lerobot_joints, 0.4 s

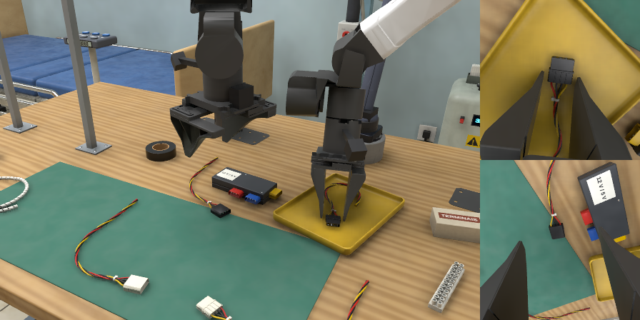R joints 37 17 88 76 89 -43, 327 -136 108, -2 0 -100, -98 18 2, 75. L joints 67 11 121 47 106 -91, 260 64 17, 26 10 -96, 38 -92 0, 32. Camera 805 279 393, -72 -53 -45, -59 81 0
{"right_j1.pos": 36.7, "right_j2.pos": 16.7, "right_j3.pos": 87.9, "right_j4.pos": 76.1, "right_j5.pos": 89.3, "right_j6.pos": -42.9, "right_grip.pos": 100, "left_j1.pos": 66.5, "left_j2.pos": 11.2, "left_j3.pos": 120.9, "left_j4.pos": 47.4, "left_j5.pos": 106.2, "left_j6.pos": -91.1, "left_grip.pos": 43}

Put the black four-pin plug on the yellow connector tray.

{"right_j1.pos": 36.7, "right_j2.pos": 16.7, "right_j3.pos": 87.9, "right_j4.pos": 76.1, "right_j5.pos": 89.3, "right_j6.pos": -42.9, "right_grip.pos": 100, "left_j1.pos": 66.5, "left_j2.pos": 11.2, "left_j3.pos": 120.5, "left_j4.pos": 48.3, "left_j5.pos": 106.2, "left_j6.pos": -91.1, "left_grip.pos": 53}
